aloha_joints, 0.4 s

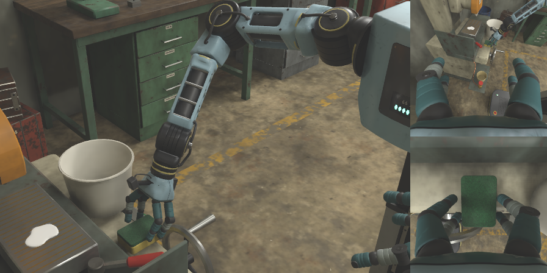R joints 58 84 -100 99 -122 26 -54, 438 -450 36, 44 1 -90, 1 -100 0, 67, tips 19 -44 131, 19 39 131, -19 40 131, -19 -40 131. L joints 27 42 -9 124 -85 78 -115, 437 97 384, 20 -85 -48, -97 -26 5, 112, tips 19 66 131, 19 -66 131, -19 -66 131, -19 66 131. Torso joints 844. Camera 913 276 819, -57 -62 -53, -74 67 1
[0.469, 0.726, -0.162, 2.159, -1.488, 1.367, -2.008, 1.00, 0.019, 0.066, 0.131, 0.019, -0.066, 0.131, -0.019, -0.066, 0.131, -0.019, 0.066, 0.131, 1.008, 1.459, -1.742, 1.734, -2.134, 0.459, -0.941, 0.60, 0.019, -0.044, 0.131, 0.019, 0.039, 0.131, -0.019, 0.040, 0.131, -0.019, -0.040, 0.131, 0.844]

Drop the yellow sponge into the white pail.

[0.469, 0.726, -0.161, 2.159, -1.488, 1.367, -2.009, 1.00, 0.019, 0.066, 0.131, 0.019, -0.066, 0.131, -0.019, -0.066, 0.131, -0.019, 0.066, 0.131, 0.997, 1.428, -1.743, 1.699, -2.147, 0.447, -0.926, 0.69, 0.019, -0.047, 0.130, 0.019, 0.046, 0.131, -0.019, 0.047, 0.131, -0.019, -0.047, 0.131, 0.844]
